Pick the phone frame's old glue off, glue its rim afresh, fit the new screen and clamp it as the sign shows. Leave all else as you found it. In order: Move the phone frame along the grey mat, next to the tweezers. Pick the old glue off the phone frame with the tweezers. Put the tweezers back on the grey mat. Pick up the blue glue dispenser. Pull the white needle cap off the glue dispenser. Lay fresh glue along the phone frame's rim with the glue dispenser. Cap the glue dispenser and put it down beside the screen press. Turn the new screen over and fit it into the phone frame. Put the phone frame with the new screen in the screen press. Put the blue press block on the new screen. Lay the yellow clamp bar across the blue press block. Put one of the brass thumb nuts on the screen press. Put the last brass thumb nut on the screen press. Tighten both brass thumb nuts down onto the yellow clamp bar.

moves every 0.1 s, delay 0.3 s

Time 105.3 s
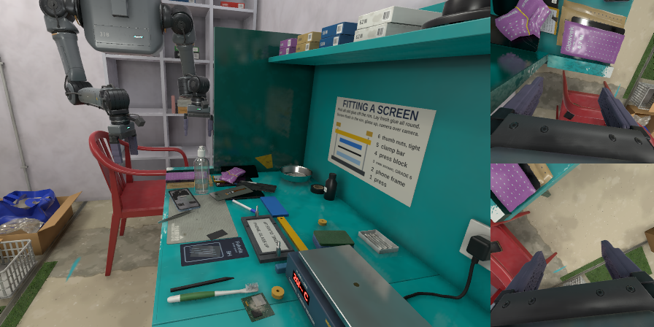C518 R391578486506600501486502401094e321524546 L450564536496600494403495474094e428518621

hold
R499498500498486499500 L496501498499513499500
R497496499494465497500 L491502494498532497500
R495495499492452496500 L486503492497543497500
R495495499491449496500 L485503492497547496500
R496495499489449497500 L486503492497547496500
R497494499488449497500 L485504492497547496497
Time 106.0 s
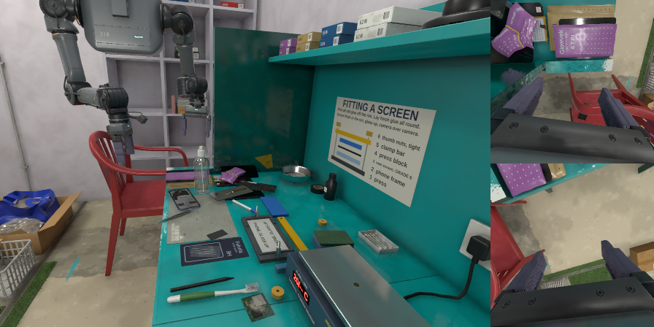C518 R391576486509600498520496402094e319524547 L448564534497600493400497506094e427518621

R496494499487449499500 L484504491497547495500
R495494498486449500500 L484503491497547495490
R496495498485450500500 L485503491497547495500
R497494499485450501500e488500493 L486503492497546494492
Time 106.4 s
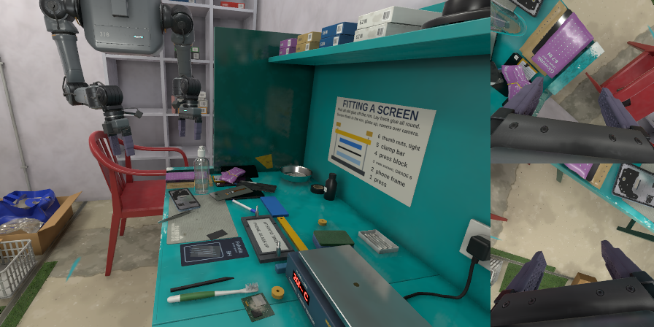C518 R389574486518598491583480447094e314525552 L441566531497600490429505570094e421517621

R498494499483450503500e484500484 L487503493497546494500
R499493497482451503500e479499478 L489503492497547494491
R499494498481452504500 L488503492498547493500
R500493498480452504500 L487503493498546493491
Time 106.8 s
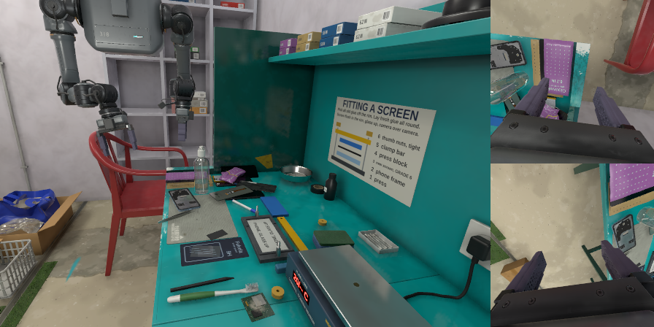C518 R387571485525595484594479525094e309525552 L434567528498599488493512599076e419517622

R502494498481452505500 L487503493498546493500
R501494499483452505500 L486503492498546493491
R503494500485451505500 L487503492498547492500
R503495500486450505500 L486503492498547492492
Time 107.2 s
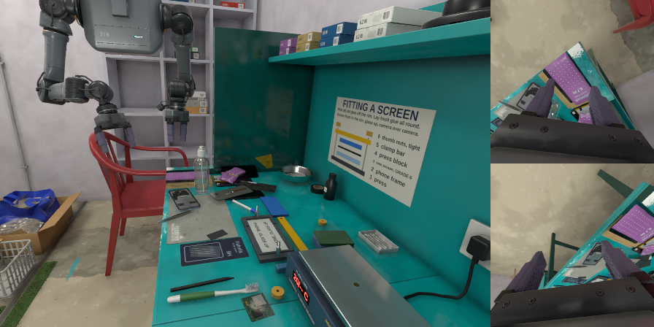C518 R387568484533592478551502586094e296523538 L429569524499599485561512578058e419517622

R503495500486450504500 L487503492498546492500
R503495500486450503500 L486503492498546492491
R504495500485450501500 L486503492498546491500
R505494500484450499500 L486503492498545491500
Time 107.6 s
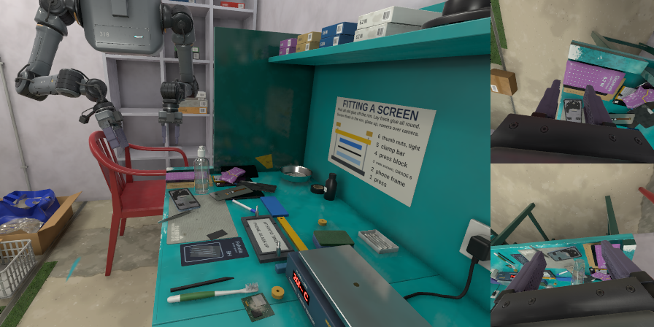C518 R388566484540590484478526594094e289517522 L423570521499599483598504517041e423517621

R505494501483450498500 L490502494499533494500
R504494500482451497500e499487482 L495501497500515497500
R505493500482451495500
R507493501481451493500
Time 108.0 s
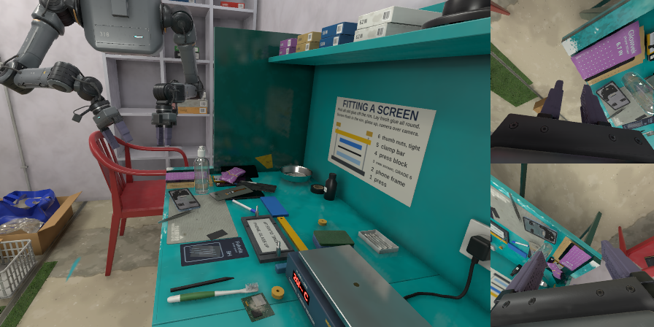C518 R390564484546589497421543544094e286509509 L417571518500598480587490452032e432519617

R507493499480452491500
R506494500480453490497
R506494500479453489500
R506493500479453487500
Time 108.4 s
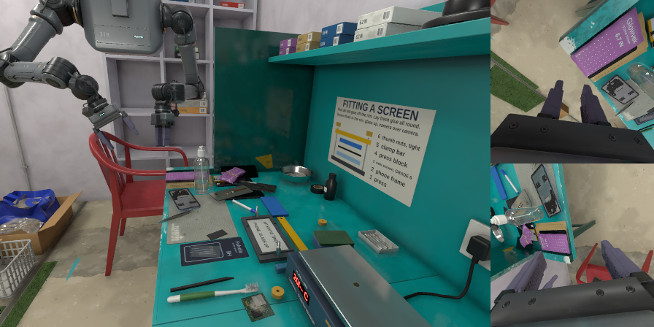C518 R392561485551585508420551468094e286503501 L416572517500598480583489446032e433519616

R505493499478454486500
R505494500477455484496
R506494500477455483500
R506493500477456482500
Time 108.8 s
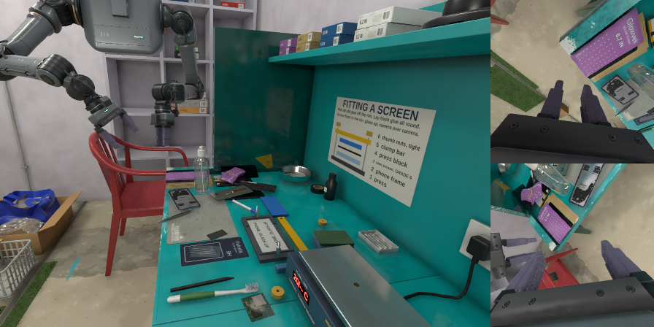C518 R395558484556581520474540412093e286497494 L416572517500598480583489446032e432519616

R505494499483468485500
R502498500492486493500
R500500501
L500500501
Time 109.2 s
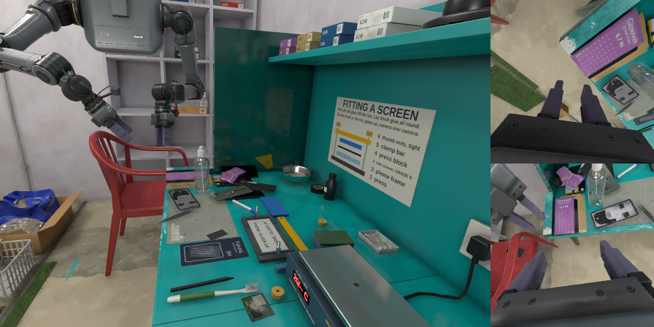C518 R398555484559575530541505409090e288491488 L416572517500598480583489446032e432519616

hold
B501499502
B503495507
B506490514
B510485521
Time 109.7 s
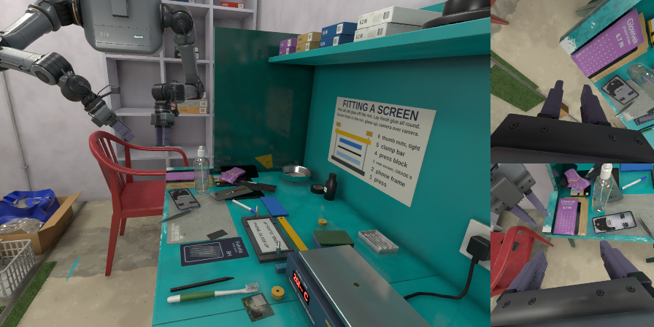C518 R398555484559574531547500412090e288490488 L416572517500598480583489446032e432519616

B513480527
B516475534
B519471540
B523467546
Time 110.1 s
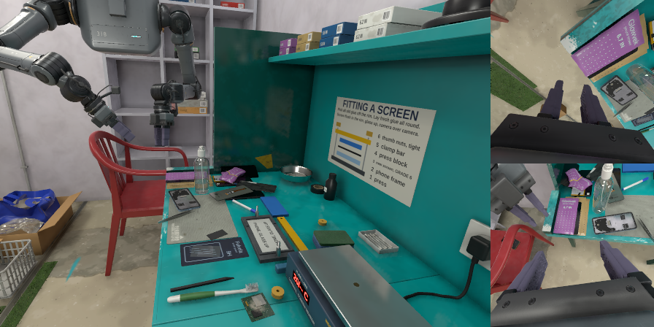C518 R398555483558574534550500414090e289490481 L415572517501598480585489449032e428519616

B525464551
B528460557
B531457562
B533454566
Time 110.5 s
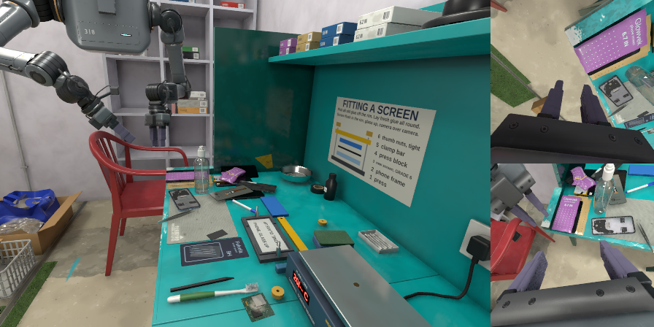C518 R400555476553574540560500420090e291490462 L413572512503598480591489460032e413519612

B535451570
B537449574
B538447576
B539445579
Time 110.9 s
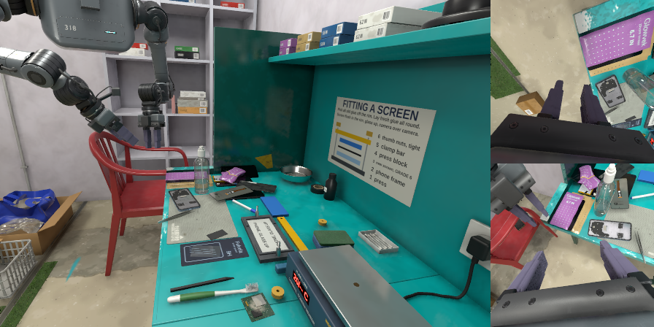C518 R404555467545574549574500433090e300490433 L410572504507598481597489477032e392519603

B541444581
B542443582
B542443583
B542443583
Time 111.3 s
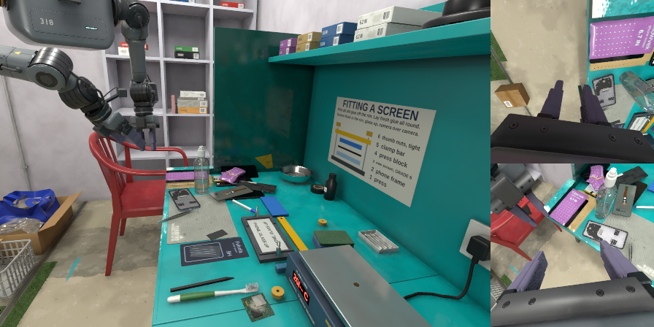C518 R412555457532574559588500452090e319490400 L409572495511598483599489501032e368519586

L501500501500500500500 B542443582
B541443582
B540445580
B539446577
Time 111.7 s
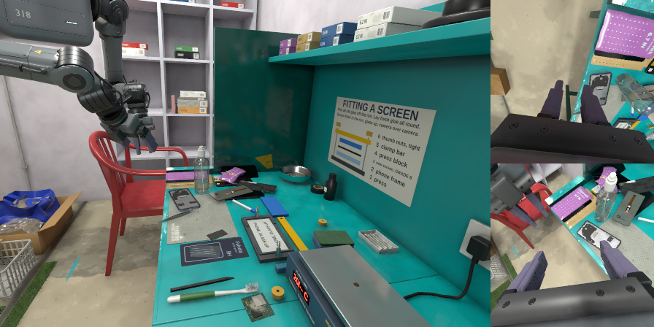C518 R422555448516574565597500476090e347490369 L410572484515598486596489526032e347519562

B538448575
B536450572
B534452569
B532455565
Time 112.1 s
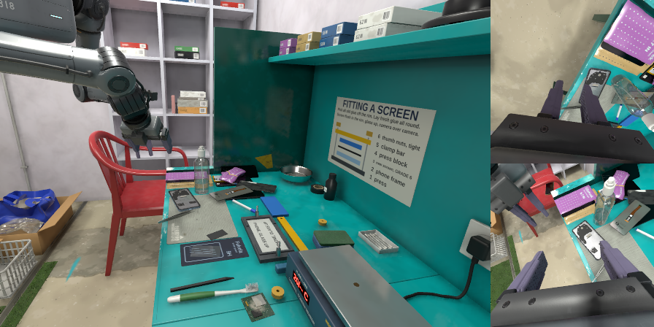C518 R434555442500574567600500500090e381490347 L414572474518598490587489549032e333519534

B529458559
L500500501 B527462554
B524465549
B521469544
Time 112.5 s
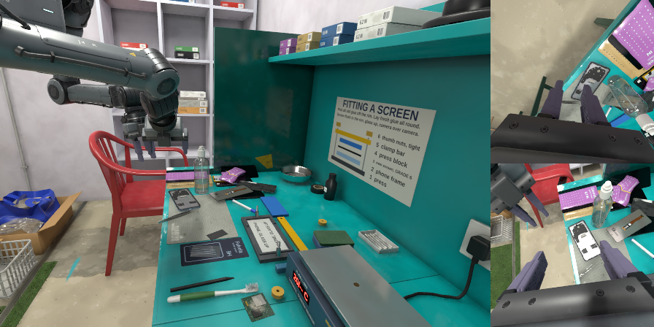C518 R446555440486574565598500522090e413490336 L419572467519598494574489566032e327519508

B517474537
B515478531
B511483524
B508487518
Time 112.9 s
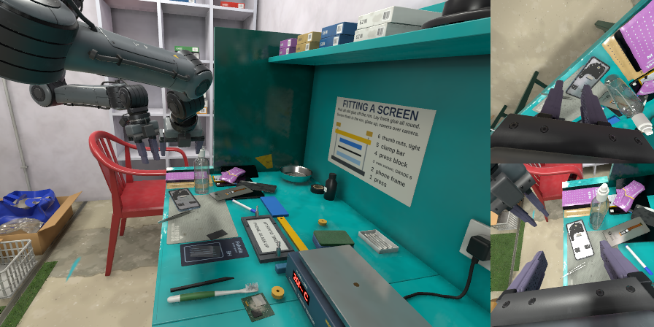C518 R454555440476574562593500536090e438490332 L424572462520598497563489577032e327519489

B505492511
hold
hold
hold
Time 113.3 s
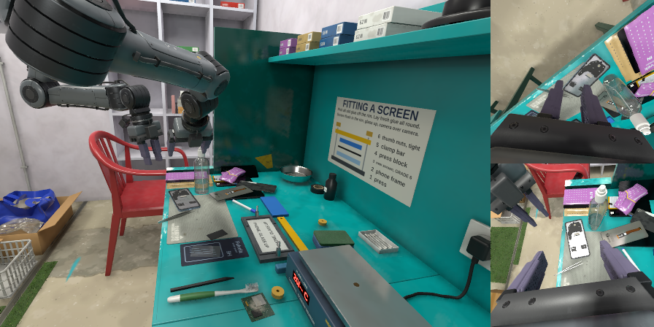C518 R459555440471574560590500544090e451490332 L426572460520598499557489581032e328519480

hold
hold
hold
hold
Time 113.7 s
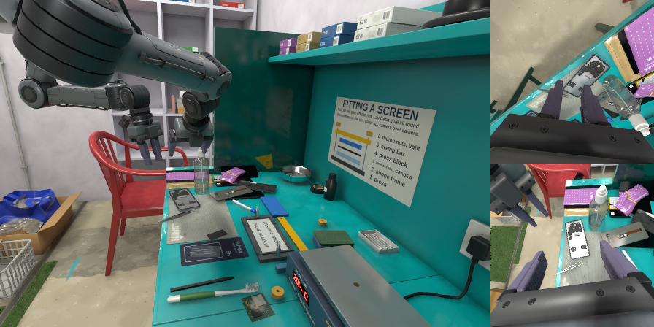C518 R459555441471574560590500544090e452490332 L426572460520598499557489582032e328519479

hold
L502499500500502499500
L506498499501506497500
L510497499502510495500
L514496499503513494500
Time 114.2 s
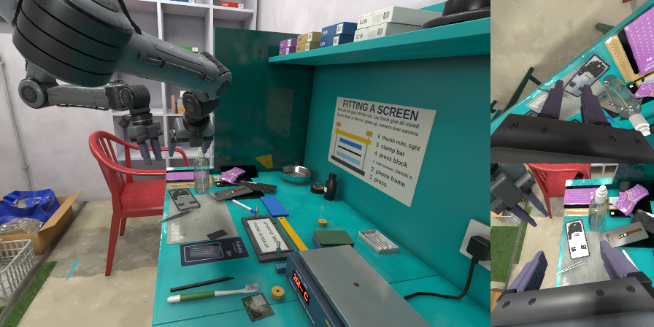C518 R459555441471574560590500544090e452490332 L426572460520598499557489582032e328519479

L516494497504517492500e506498523
L518493497505521490500e506496528
L518493497506524489500e508495531
L519492496507527488500e511493535
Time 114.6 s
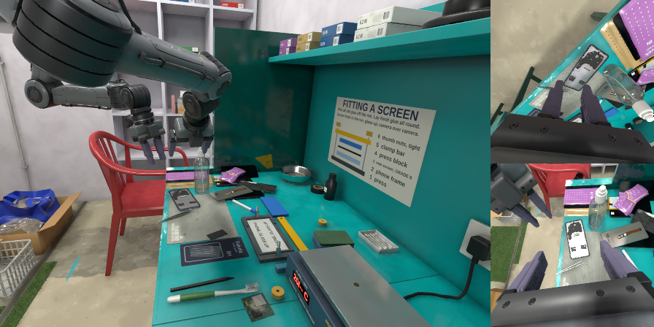C518 R459555441471574560590500544090e452490332 L430570459526596499566483573032e330519484

L518491496509530487500e512490539
L515491497511532486500e512487541
L512492498512534486500e513483543
L509493499513535486500e514478544
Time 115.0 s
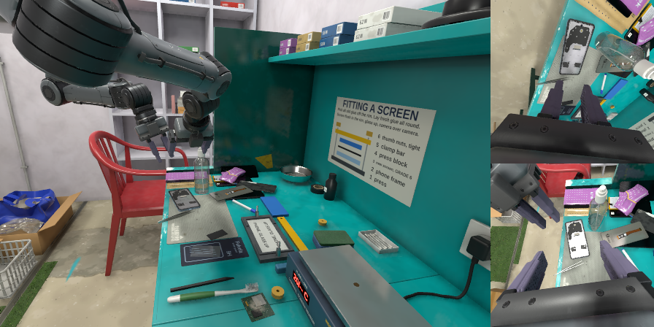C518 R459555441471574560590500544090e452490332 L438567458541591495583465543032e334517498

L505494503515535486500e514474544
L501496506516535486500e513470544
L497496510516535487500e512466542
L494496515517535487500e510461540
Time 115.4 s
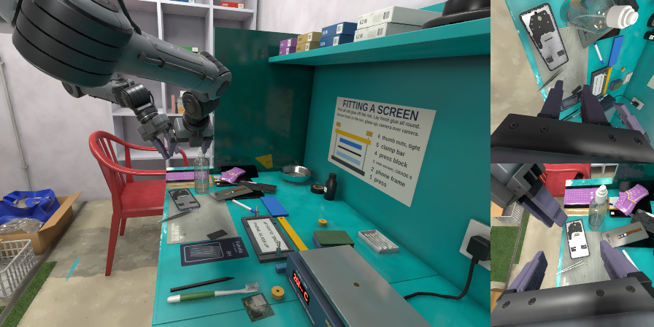C518 R459555441471574560590500544090e452490331 L444564456555583485582444490032e341510516

L490497520518533487500e508458537
L488497524518531487500e506456533
L486495527517530487500e504454529
L485494530517528488500e502453525
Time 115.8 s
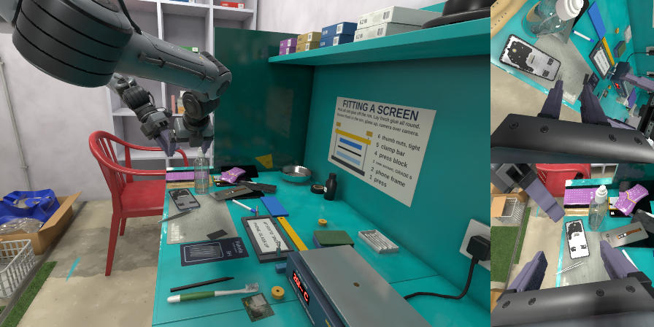C518 R459555441471574560590500544090e452490331 L443562461560575474549439438032e347495535

L483493532516526489500e499454520
L483491533515523490500e497455516
L483490533515521490500e495458512
L484489531513519490500e495461508
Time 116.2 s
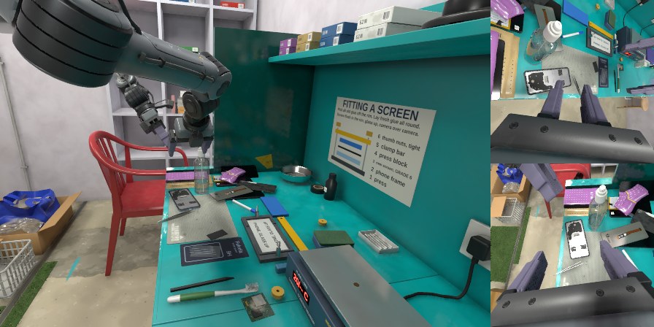C518 R459555441471574560590500544090e452490331 L437560473561571465503454411032e349475548

L484488529512516491500
L486488527511514492500
L486490522509512494500
L489490519507509494500
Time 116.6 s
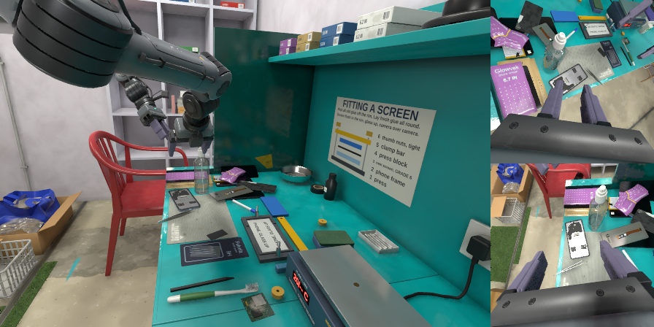C518 R459555441471574560590500544090e452490331 L430555487560569460467477409032e347456553

L491491515506507495500
L493493511505506497500
L496496507503504498500
L498498504
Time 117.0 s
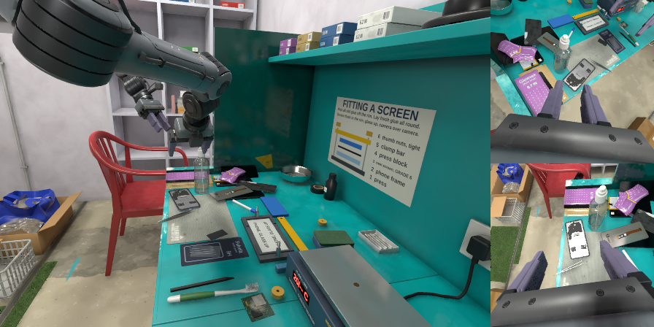C518 R459555441471574560590500544090e452490332 L425550498561568459449494414032e344443554

hold
hold
hold
R500502500 L501502499
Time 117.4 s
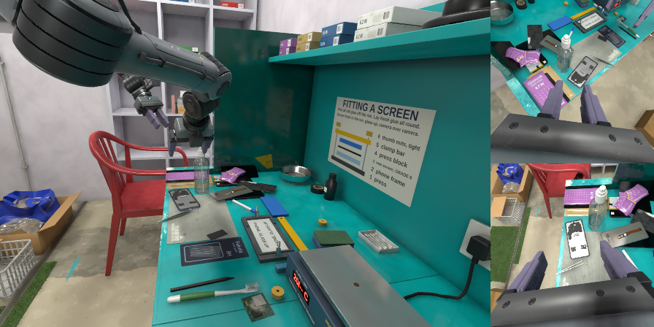C518 R459555441471574560590500544090e452490332 L422548502561568459444500417032e343439554

R500507500e500508500 L500507500e497509499
R500514500e500516500 L500514500e497516499
R499521500e500520500 L500521500e499521500
R500525500e499521501 L499526500e501525500
R500524500e499521501 L500524500e501523500
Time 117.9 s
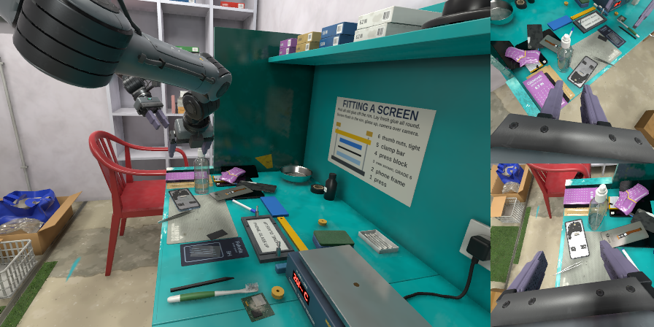C518 R459556441471574560590500544090e452491332 L423550502561568459444500417032e343440554

R500520500e500520500 L500520500e501520500
R500520500e500520500 L500520500e500520500
R500520500e500520500 L500519500e500520500
R500519500e500519500 L500518500e500518500
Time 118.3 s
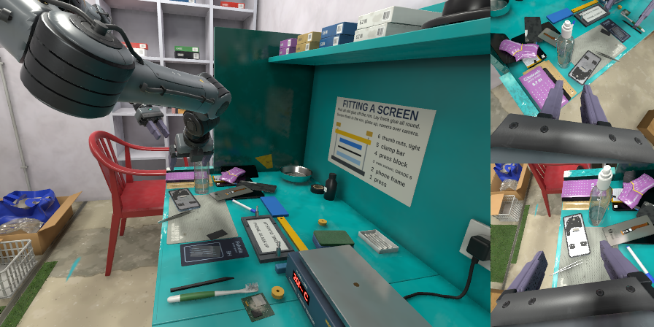C518 R459566441471574560590500544090e452500332 L422560502561568459444500417032e343451554

R500517500e500518500 L500518500e500518500
R500517500e500518500 L501517500e500518500
R500518500e501519500 L500518500e500518500
R500515500e501519499 L499516500e499516500
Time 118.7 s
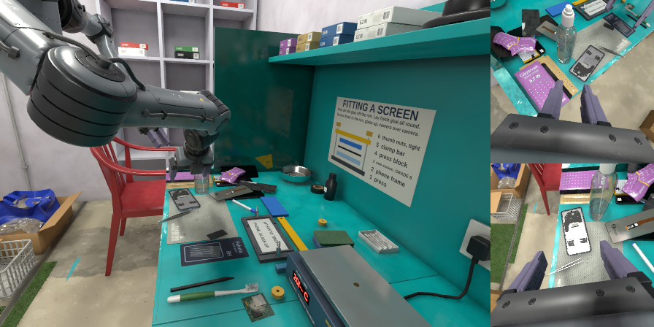C518 R459575441471574560590500544090e452509332 L422568502561568459444500417032e343459554

R500509500e501513499 L500509500e498510500
hold
hold
hold
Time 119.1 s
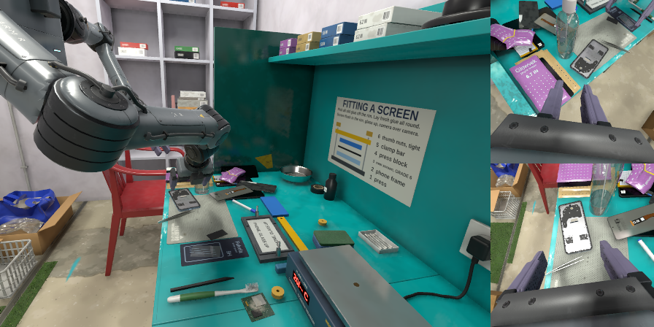C518 R459583441470574560590500544090e452517332 L422576502561568459444500417032e343467554

hold
hold
R491515519500499500500
R483530539
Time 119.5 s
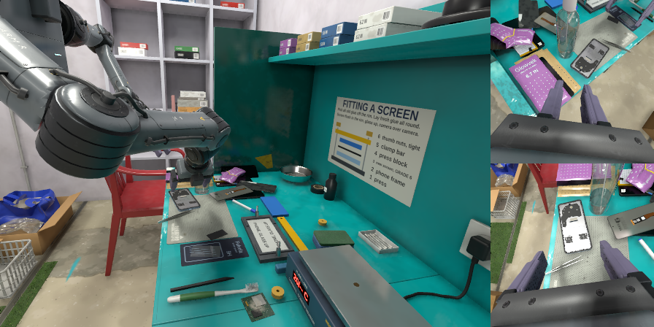C518 R459583441471574560590500544090e452518332 L423576502561568459444500417032e342468554

R478536548500499500500
R480535544500498500500
R486533530
R493527517
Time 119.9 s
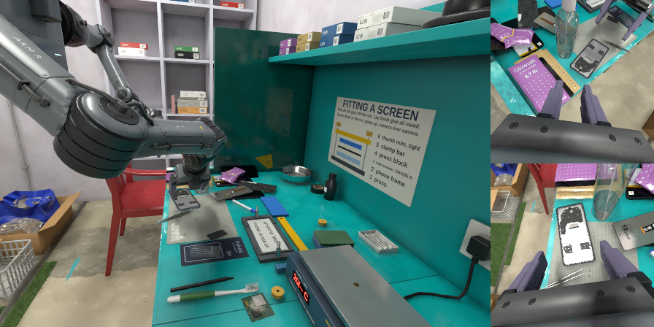C518 R454592452470574560589500545090e451521340 L423577502561568459444500417032e342468554

R497516506
hold
hold
hold
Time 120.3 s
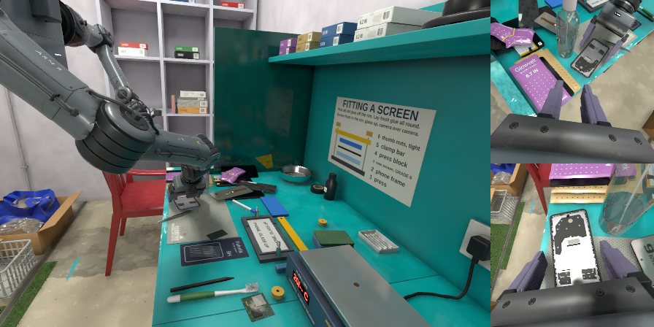C518 R449605464468574559588500547090e448526356 L422577502561568459444500417032e342468554

R500500500500500500460
R500500500500500500460
R500500500500500500460
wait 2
R500500500500500500460
